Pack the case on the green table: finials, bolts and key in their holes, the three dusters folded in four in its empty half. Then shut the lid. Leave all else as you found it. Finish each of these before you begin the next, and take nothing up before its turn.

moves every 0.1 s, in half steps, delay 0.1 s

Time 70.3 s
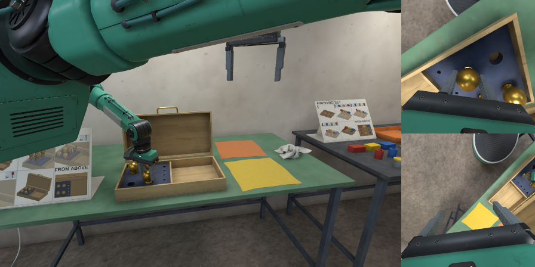C518 R531506381499600500413500550110e540475291 L441609439503600506413500550048e369519486

hold
hold
hold
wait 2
L499482498
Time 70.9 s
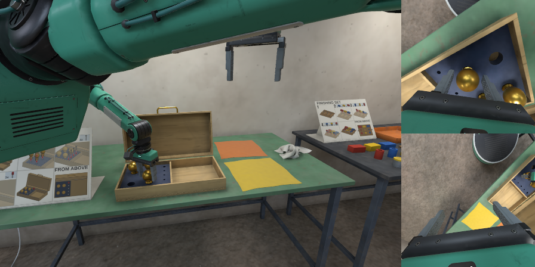C518 R531506381499600500413500550110e540475291 L441609439503600506413500550064e369519486

L499462498
L497438499
L497424499e498452515
L496408500
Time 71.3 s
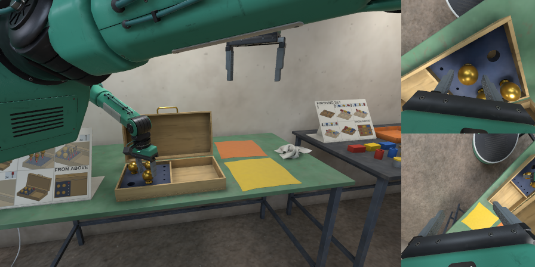C518 R531506381499600500413500550110e540475291 L441600439503600506413500550064e368513488

L493400500
L482398505
L471400511e467440519
L460404516e453438520
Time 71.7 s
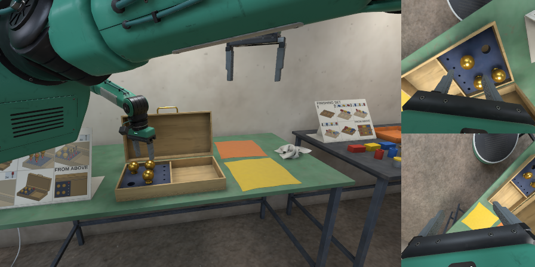C518 R531506381499600500413500550110e540475291 L439580440504600506413500550064e364501492

L452408521e445436518
L444414524
L441416526
L437420531
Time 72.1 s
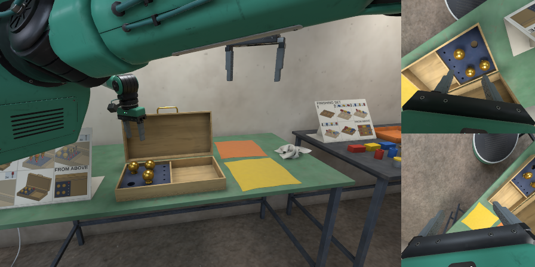C518 R531506381499600500413500550110e540475291 L429562445504600507413500550064e351489495

L433428536
L426444544e399464498
L420458553e388472491
L417472560e379486484
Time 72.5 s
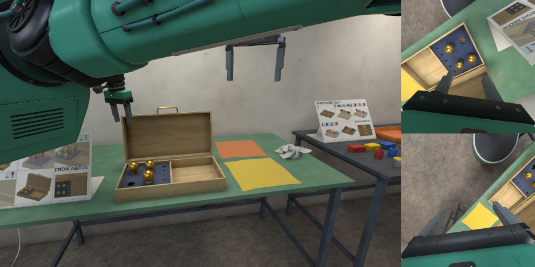C518 R531506381499600500413500550110e540475291 L415548453504600506413500550064e329481494

L416482562e381494476
L415482563
L415484563
L415484563500500500500
